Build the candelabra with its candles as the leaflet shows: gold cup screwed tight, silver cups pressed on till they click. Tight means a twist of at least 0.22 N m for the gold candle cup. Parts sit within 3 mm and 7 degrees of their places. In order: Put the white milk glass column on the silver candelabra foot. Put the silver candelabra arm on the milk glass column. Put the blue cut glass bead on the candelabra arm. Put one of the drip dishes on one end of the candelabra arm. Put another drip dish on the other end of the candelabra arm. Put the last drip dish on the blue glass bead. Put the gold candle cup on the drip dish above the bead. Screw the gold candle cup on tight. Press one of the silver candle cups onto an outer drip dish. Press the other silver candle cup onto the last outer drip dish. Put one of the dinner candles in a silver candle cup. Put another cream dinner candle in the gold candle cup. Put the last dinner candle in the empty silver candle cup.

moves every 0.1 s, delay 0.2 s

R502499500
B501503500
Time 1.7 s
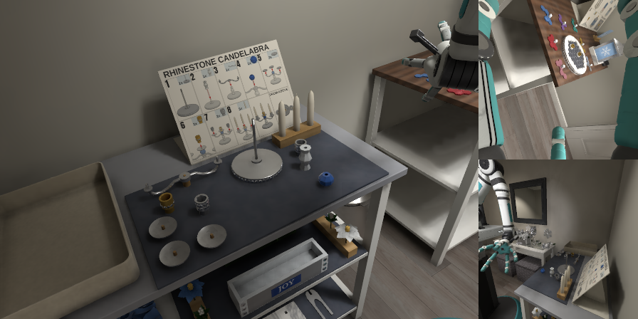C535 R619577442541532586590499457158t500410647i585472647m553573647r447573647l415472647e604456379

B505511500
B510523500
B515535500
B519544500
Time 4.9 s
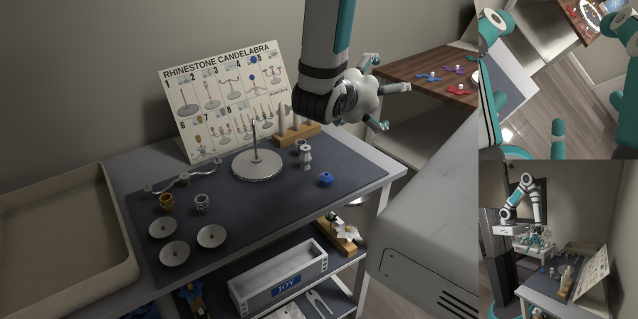C535 R566579414560538571568522430125t500427647i566478647m541556647r459556647l434478647e542455356

R512504491504515509500t500508500i490504500m493491500r507491500l510504500
R511504491505516509500t500508500i489504500m493491500r507491500l511504500
R510504490505516509500t500509500i496501500m497496500r503496500l504501500
R509504490505515509500t500509500i495501500m497496500r503496500l505501500
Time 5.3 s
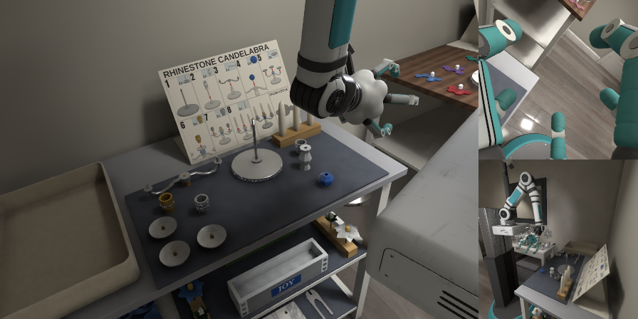C535 R571581410569543559547535419102t500436647i555483647m534546647r466546647l445483647e543455357

R509504490505515509500t500508500
R508504489505515508500t500502499i494502499m496495499r504495499l506502499
R506505489506516508500t500512497i480507495m488483495r512483495l520507495
R505505490506516508500t500502500i499500500m500500499r500500499l501500500
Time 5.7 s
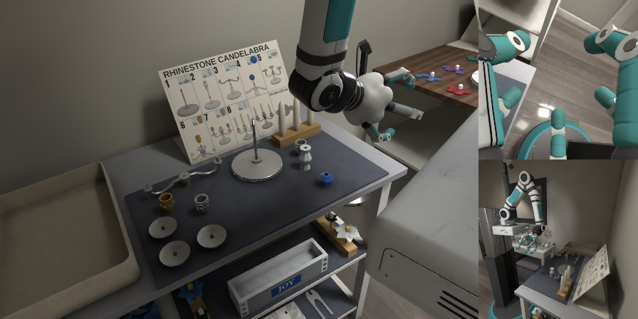C535 R575583405575549545522546414088t500446647i549484647m530541647r470541647l451484647e545454358

R505505490506515508500t500502501i504499501m503504501r497504501l496499501
R504504489506515508500
R503504489506516508500
R502504490506516507500
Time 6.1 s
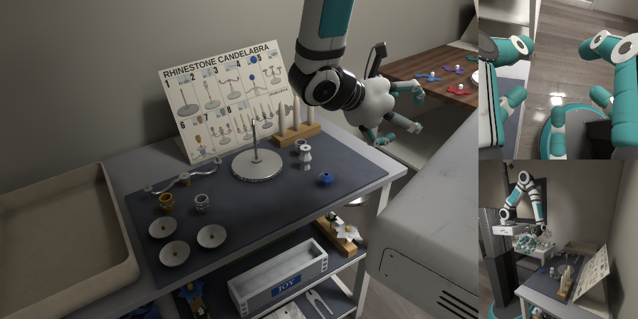C535 R577586400577554533497555416081t500450647i545485647m528538646r472538646l455485647e546454358

R501505490506516507500
R500505490506516507500
R499505491506516507500
R498505491506516507500
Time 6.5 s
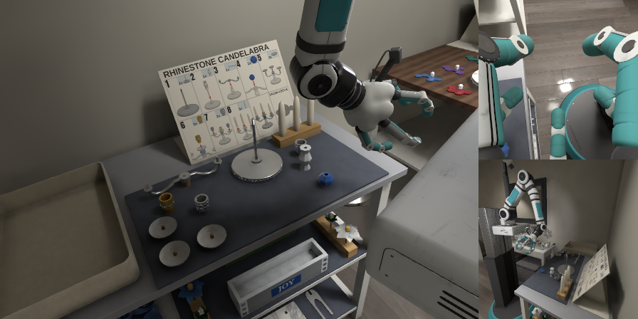C535 R577588395577560519471560426085t500450647i548485647m530541647r470541647l452485647e548454359

R497505491506516506500
R497504491506516506500
R496504492506516506500
R495504492506516506500
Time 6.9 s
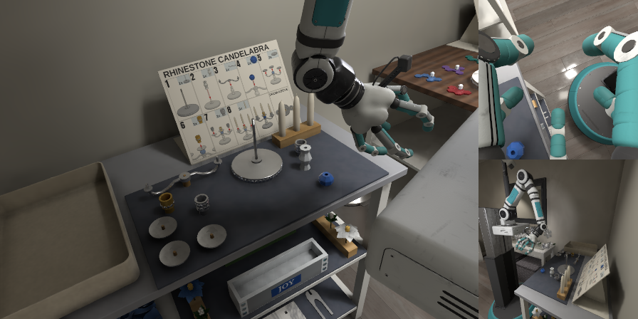C535 R575591391575566507449563441085t500450647i548485647m530541647r470541647l452485647e550453360

R495504493506516506500
R494504494506516505500
R493504494506517505500
R492504494506517505500
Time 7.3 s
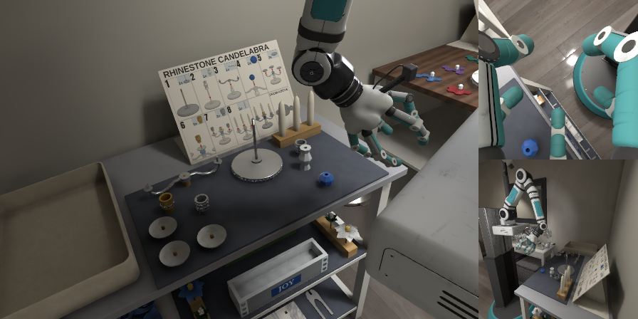C535 R573593388569573496432562461085t500450647i548485647m530541647r470541647l452485647e551453360

R492503495506517505500
R492503496506516505500
R491503497506516505500
R490502497505517505500
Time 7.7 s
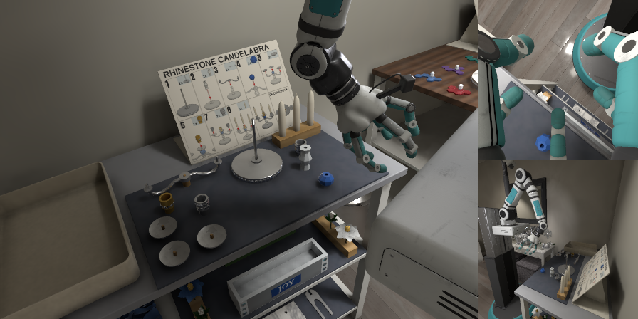C535 R568595385561578486421560486085t500450647i548485647m530541647r470541647l452485647e553452360

R489502498505517505500
R489502499505517505500
R489502499505517504500
R489502500505517504500
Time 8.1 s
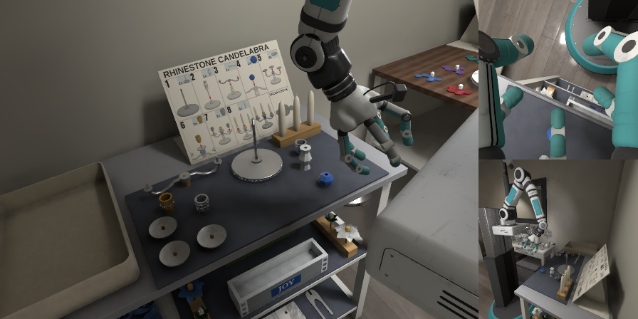C535 R563596384551583479416554511085t500450647i548485647m530541647r470541647l452485647e554452361

R489501500505517504500
R488500501505517504500
R488500502505518504500
R488501503505518504500
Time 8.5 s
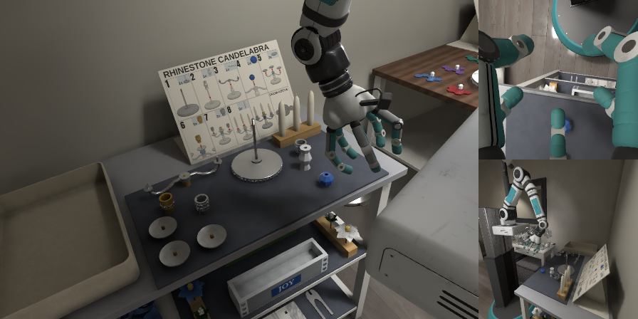C535 R558597384542587474419549533085t500450647i548485647m530541647r470541647l452485647e556451361

R488500504504517504500
R488500505504517504500
R488499506504517504500
R487498506504518504500
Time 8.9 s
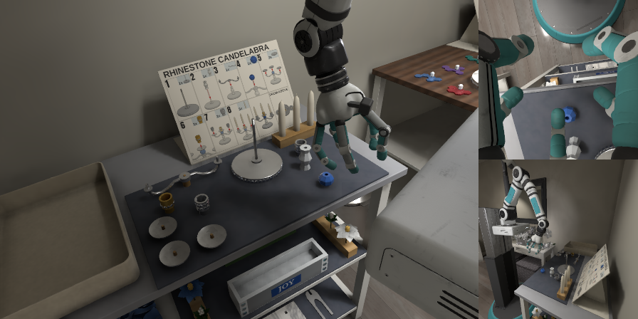C535 R551598385528591471430540559085t500450647i548485647m530541647r470541647l452485647e557451361

R487498507503518504500
R488498508503518503500
R488498508503517503500
R488497508503517504500
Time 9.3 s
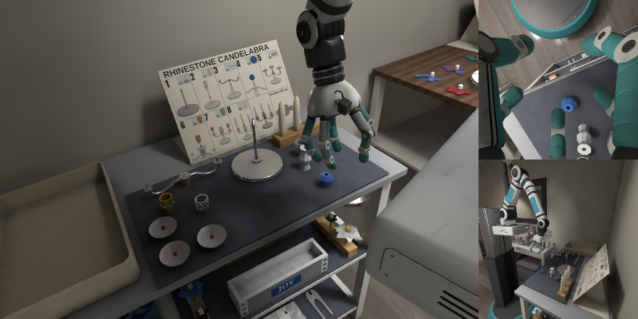C535 R545597388515594470446534577085t500450647i548485647m530541647r470541647l452485647e559451361

R488496510503518504500
R489496511503518503500
R489496511503518503500
R489496512502518504500
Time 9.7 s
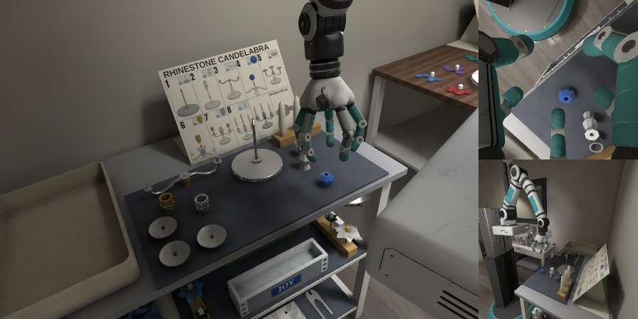C535 R539596392503596472467528590085t500450647i548485647m530541647r470541647l452485647e561450361

R489496512502518504500
R490495512502517504500
R490494514502517504500
R491494515502518504500
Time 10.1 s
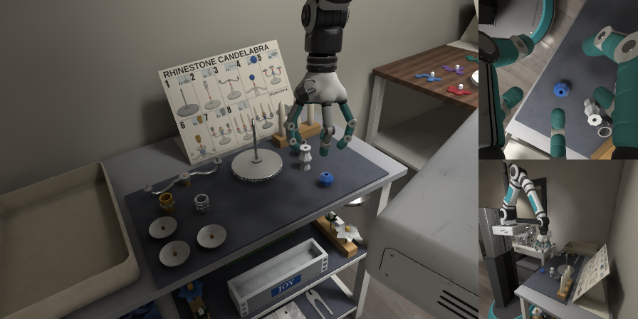C535 R533595398491597475491524597085t500450647i548485647m530541647r470541647l452485647e562450362

R491494515501518504500
R491493515501518504500
R492492515501518504500
R493492516501518504500
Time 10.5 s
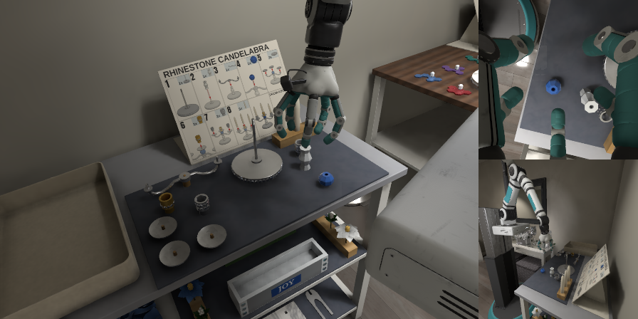C535 R528593404480596481516522596085t500450647i548485647m530541647r470541647l452485647e564449362

R493492517501518504500
R493492517500518505500
R494491517500517505500
R496491518500517505500
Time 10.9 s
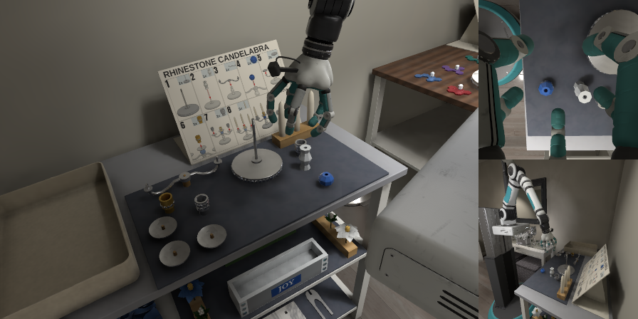C535 R524590412471595489540523589085t500450647i548485647m530541647r470541647l452485647e565449361

R496490518500518505500
R497490518500518505500
R497490519500517505500
R498490519500517505500
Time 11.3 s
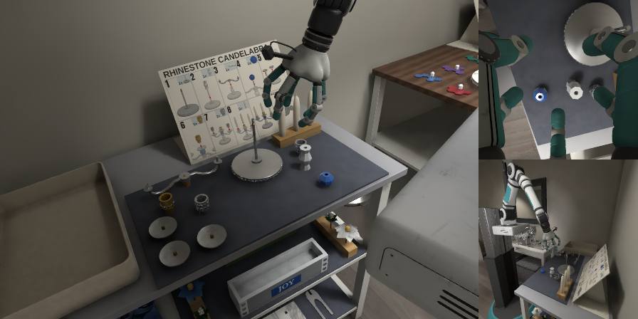C535 R521586420462592497560527575085t500450647i548485647m530541647r470541647l452485647e567449362

R499490519499518505500
R499489519499518505500
R500489519499517506500
R500488518499516506500
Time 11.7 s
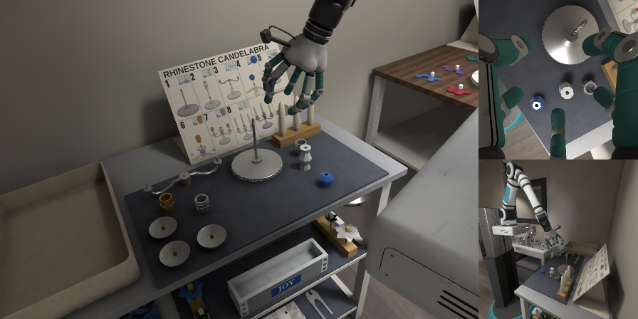C535 R520582429456590506576533556085t500450647i548485647m530541647r470541647l452485647e568448361

R501490516499515505500
R502492513500512504500
R502495507
R501497501500502501500
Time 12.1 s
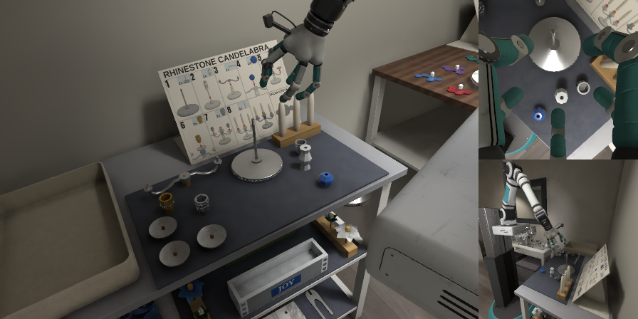C535 R519577437452586516584540537085t500450647i548485647m530541647r470541647l452485647e569448361

R500499499
hold
hold
hold
R502499498
